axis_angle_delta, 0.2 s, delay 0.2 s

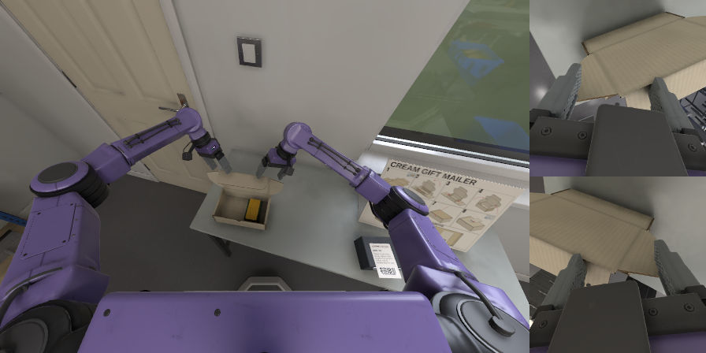R 527 -20 200, -9 39 -92, 20 -89 -40, 86. L 564 180 200, -22 -33 -92, -50 -77 40, 86. Base. Head 0 55. Camera 122 0 770, 57 0 -82, 0 -100 0

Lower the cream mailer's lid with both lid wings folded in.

right position: 0.0 -0.1 -0.6; rotation: -0.92 -0.24 -0.30 0.2; gripper: 8.6
left position: 0.0 0.0 -0.6; rotation: 0.67 -0.66 0.34 0.3; gripper: 8.6
